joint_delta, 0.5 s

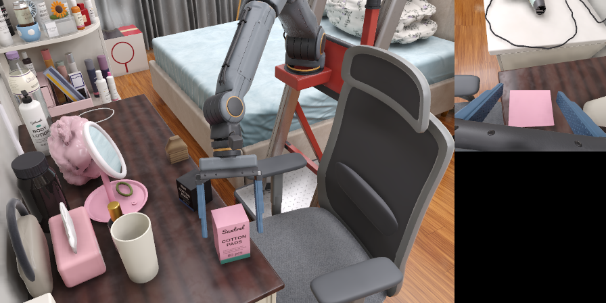R joints -38 44 79 34 28 -59, 681 578 874, 24 53 -81, 94 -35 5, 114. Torso joints 541. Camera 921 1119 1502, -33 -75 -57, -89 44 -6

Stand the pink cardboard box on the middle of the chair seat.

R532535491615562307460
